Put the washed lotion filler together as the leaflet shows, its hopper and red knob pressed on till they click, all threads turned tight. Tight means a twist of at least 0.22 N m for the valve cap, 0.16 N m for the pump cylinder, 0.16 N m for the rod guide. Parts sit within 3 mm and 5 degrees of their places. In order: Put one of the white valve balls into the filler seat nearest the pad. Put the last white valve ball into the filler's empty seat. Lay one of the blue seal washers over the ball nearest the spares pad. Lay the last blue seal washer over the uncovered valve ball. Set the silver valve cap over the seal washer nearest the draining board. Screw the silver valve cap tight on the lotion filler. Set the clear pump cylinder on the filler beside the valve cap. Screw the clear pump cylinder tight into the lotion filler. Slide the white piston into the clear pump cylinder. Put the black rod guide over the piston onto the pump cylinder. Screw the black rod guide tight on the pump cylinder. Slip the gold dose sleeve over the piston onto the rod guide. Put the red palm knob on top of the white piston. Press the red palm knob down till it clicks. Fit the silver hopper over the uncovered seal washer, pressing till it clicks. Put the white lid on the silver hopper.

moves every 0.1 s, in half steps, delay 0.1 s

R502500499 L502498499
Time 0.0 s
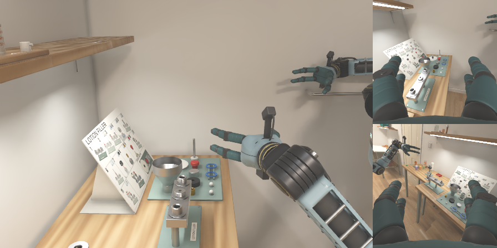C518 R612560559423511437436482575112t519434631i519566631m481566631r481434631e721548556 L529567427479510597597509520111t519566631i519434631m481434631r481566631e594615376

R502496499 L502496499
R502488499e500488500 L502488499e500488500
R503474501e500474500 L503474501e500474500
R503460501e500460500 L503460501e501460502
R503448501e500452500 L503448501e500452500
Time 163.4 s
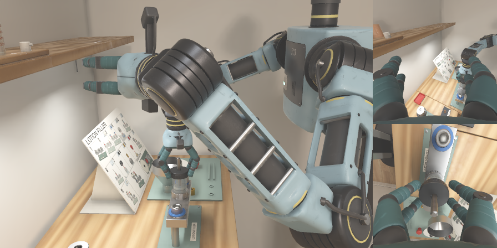C518 R490607475500600500401500487047t519468631i519531631m481531631r481469631e522552544 L474522392458510590591509541111t519566631i519434631m481434631r481566631e549571357

R503498501497364499500t499500500
R504498503500362500500
R504500503500362500500
R501498502500362500500
R503500501500362500500e493478499
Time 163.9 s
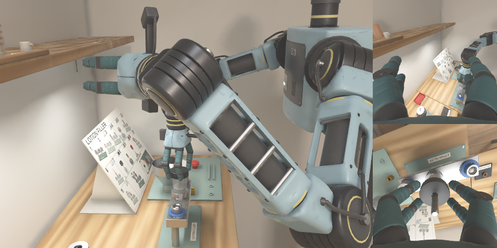C518 R490607475500600500476500403047t518468631i519532631m481531631r481469631e520547545 L474522392458510590591509541111t519566631i519434631m481434631r481566631e549571357

R503498501500362500500
R504498503500362500500
R501498502500364500500
R501500502498364501500
R501498502498362501500
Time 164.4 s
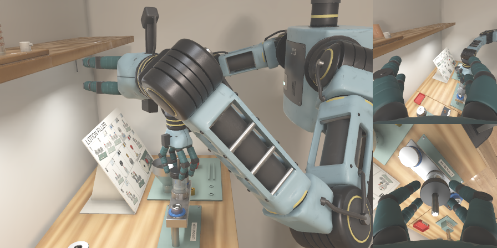C518 R490607475500600500575500434047t518468631i519532631m481531631r481469631e519543545 L474522392458510590591509541111t519566631i519434631m481434631r481566631e549571357

R504498503500370500500e495482498
R504500503500410500500
hold
hold
hold
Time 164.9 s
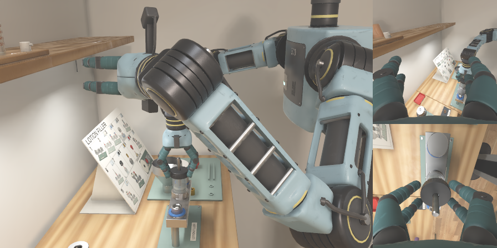C518 R490607475501600500600499500048t518468631i519532631m481531631r481469631e518541545 L474522392458510590591509541111t519566631i519434631m481434631r481566631e549571357

hold
R503498501500504500500t500505500i500495500m500496500r500504500
R503498501500506500500
R503498501500510500500i500495500m500495500r500504500
R501498502501518502500t500501500r500503500
R501500502500556500500t500505499i500490498m500491498r500508498
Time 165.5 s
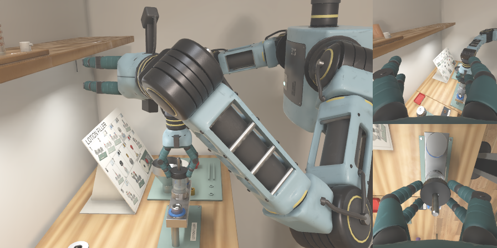C518 R490607475501600500600499497041t518472631i519529631m481529631r481472631e518541545 L474522392458510590591509541111t519566631i519434631m481434631r481566631e549571357

R501500502500598500500t500509498i500484496m500485496r500514496
R501500502500626500500t500509498i500484496m500484496
R501498502500634500500r500513497e503510501
R501498502500636500500
R501498502500636500500m500486497
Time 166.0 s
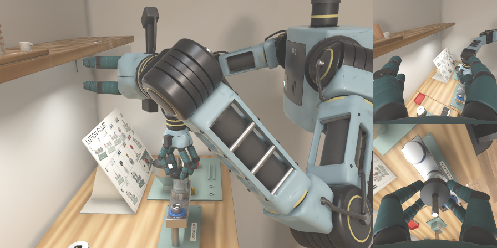C518 R490607475501600500573499431037t518474630i519527631m481526630r481474630e519543545 L474522392458510590591509541111t519566631i519434631m481434631r481566631e549571357

R501498502500636500500
R501500502500636500500
R500500500500636500500e505518497
R501500502500636500500
R501500502500636500500
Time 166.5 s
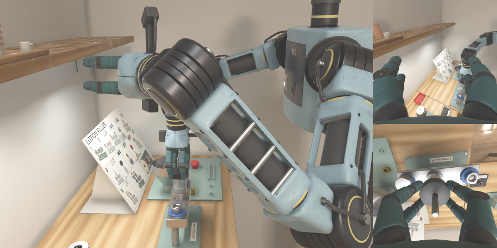C518 R490607475500600500474500403037t519473630i519527631m481526631r481474630e520547545 L474522392458510590591509541111t519566631i519434631m481434631r481566631e549571357

R501500502500636500500e505518497
R501500502500636500500
R501500502500636500500
R501500502500636500500
R500500500500638500500e508522494
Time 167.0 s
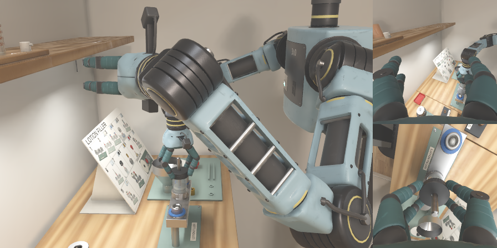C518 R490607475500600500403500477037t519473630i519526631m481525631r481473631e522552545 L474522392458510590591509541111t519566631i519434631m481434631r481566631e549571357

R500500500500638500500
R500500500500636500500
R500500500500636500500e510522493
R500500500500636500500
R500500500500636500500
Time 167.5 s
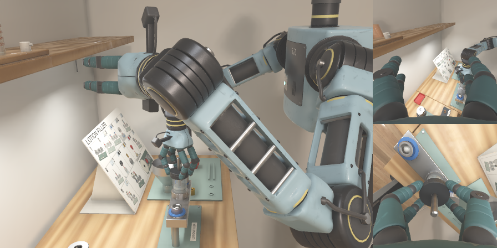C518 R490607475501600500435501576037t519473630i519526631m481526631r481473631e524557543 L474522392458510590591509541111t519566631i519434631m481434631r481566631e549571357

R500500500500628500500i500488496m500488496
R503500501500590500500
R504500500500546500500i500491497m500483495r500515496
Rt500504499i500493498m500482495
R507498501i500491498m500481495
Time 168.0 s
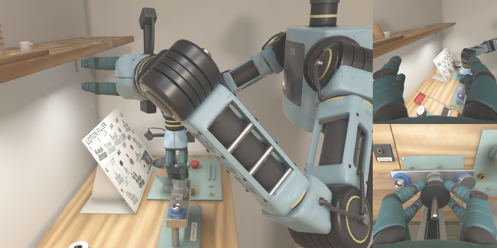C518 R489607475501600499509501600031t519477630i519523630m481529631r481472631e526562542 L473523392458510590591509541111t519566631i519434631m481434631r481566631e549571357

hold
Rt500504499i500493498m500487497r500512497
Rt500501499i500498499m500496499r500504499
R505496502t500499500i500501500m500501500r500499500
Rt500497500i500503500m500503500r500497500
Rt500496500i500503500m500504500r500496500
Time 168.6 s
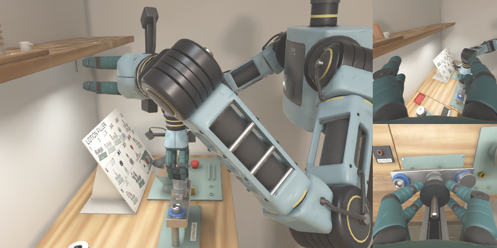C518 R490607475500600499511501599035t519474630i519526630m481530631r481471631e527562542 L474522392458510590591509541111t519566631i519434631m481434631r481566631e549571357

hold
Rm500501500r500499500
R503500501i500501500m500499500
Rm500499500
hold
R503494501501500502500
R504478503498502505500e495490507
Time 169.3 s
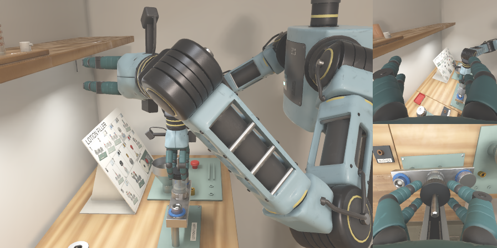C518 R490607475501600499511500599042t519471630i519529630m481532631r481468631e527562541 L474522392458510590591509541111t519566631i519434631m481434631r481566631e549571357

R504460505497502512500
R505438515493506523500t500499500i500502500
R509422527490508534500t500498501i500502501
R515420548487510542500i500503501
R518426569486510545500e551494587
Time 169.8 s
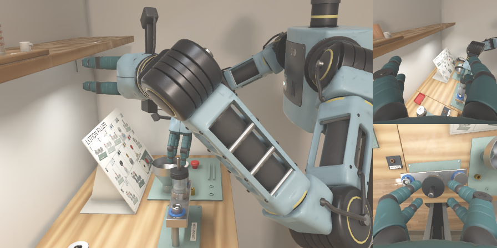C518 R490595477484599495514507599045t519469630i519530631m481532631r481468631e527560547 L474523392458510590591509541111t519566631i519434631m481434631r481566631e549571357

R519440582487510542500e569502593
R519454584487510537500t499499500m500501500e579500591
R515468573490508529500e572494576
R511480555494504520500e558490556
R508490530497502512500
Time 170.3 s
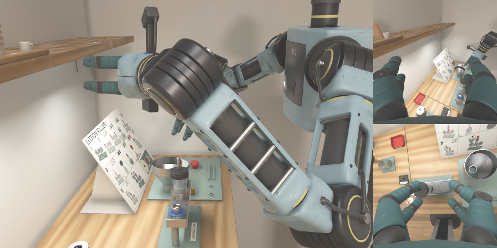C518 R493583494455588488517522596047t518468631i519532631m481532631r481468631e542559567 L474522392458510590591509541111t519566631i519434631m481434631r481566631e549571357

R503496512
hold
hold
hold
hold
hold
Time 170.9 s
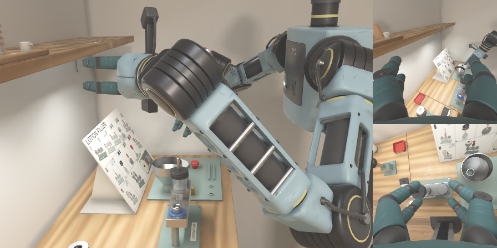C518 R494582496451586487517523596048t518468631i519532631m481532631r481468631e547558571 L474522392458510590591509541111t519566631i519434631m481434631r481566631e549571357

R504500503
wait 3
R501500502
R498502496499500503500
R492506488495498507500e507526488
R487510477490496511500e516546479
R479514470488494517500e527564469
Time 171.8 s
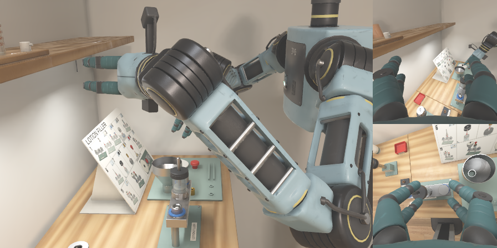C518 R493583495450586486516525596048t518468631i519532631m481532631r481468631e547559571 L474522392458510590591509541111t519566631i519434631m481434631r481566631e549571357

R473520471488498521500e540574463
R470526479488502526500e560584453
R471534494492508529500e581590447
R475544517498514528500e602588440
R485554543506520526500e619580434
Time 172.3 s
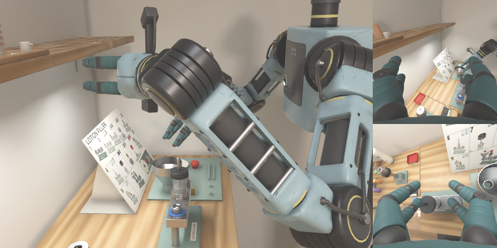C518 R485589490436574479511536593048t518468631i519532631m481532631r481468631e557576562 L474522392458510590591509541111t519566631i519434631m481434631r481566631e549571357

R497568568515526522500e632564432
R513578587525530515500e637548429
R533584600532530507500e633528431
R547582602538526500500e626512435
R558576596539522494500e610500442
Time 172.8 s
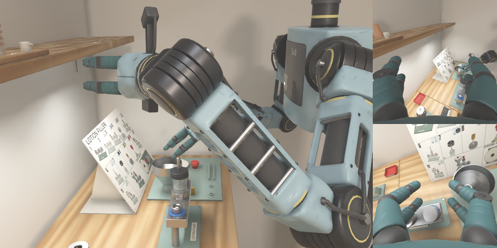C518 R487605507426567503525523594048t518468631i519532631m481532631r481468631e586590547 L474522392458510590591509541111t519566631i519434631m481434631r481566631e549571357

R558564583536518492500e590492452
R548548563530512492500e565490464
R533528542520508495500e540492476
R517512521e518498487
R508504507
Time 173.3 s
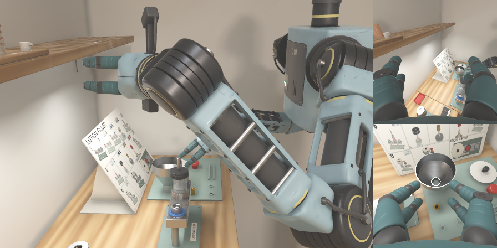C518 R497616522431567525535501594048t518468631i519532631m481532631r481468631e605588537 L474522392458510590591509541111t519566631i519434631m481434631r481566631e549571357

hold
hold
hold
R503520501t500505500i500495500m500495500r500505500
R501544502
R501564502i500495500r500505500
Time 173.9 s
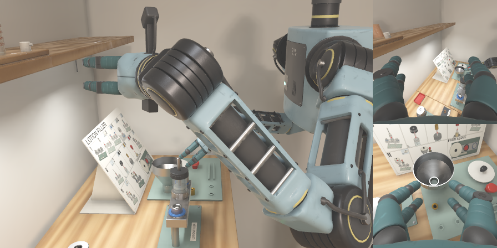C518 R497618523431567527536500593046t518469631i519531631m481532631r481469631e606588537 L474522392458510590591509541111t519566631i519434631m481434631r481566631e549571357

R503570501r500502500
R503572501t500505499i500492498m500492498r500508498e498500496
R503574501t500502500i500497500m500497500r500503500e495502498
R503570501t500505499i500491498m500492498r500508498e494504496
R503566501t500499501i500503501m500502501r500497501e494504492
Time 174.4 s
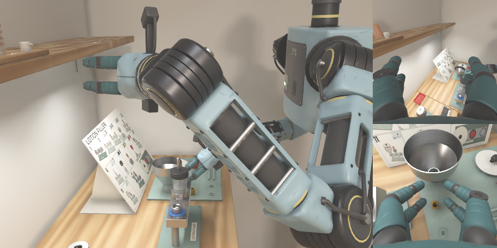C518 R497633523431567527536500593032t518475630i519523630m481524630r481477630e606588535 L474522392458510590591509541111t519566631i519434631m481434631r481566631e549571357

R503556501e494504492
R503544501
R503526501
hold
hold
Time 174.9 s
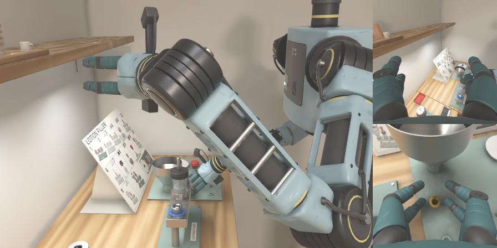C518 R497645523431567527536500593034t518475631i519525631m481525631r481475631e605589533 L474522392458510590591509541111t519566631i519434631m481434631r481566631e549571357

hold
Rt500507500i500496500m500497501r500503501
hold
Ri500496500
Ri500496500m500496500r500504500
Ri500496500m500496500r500505500
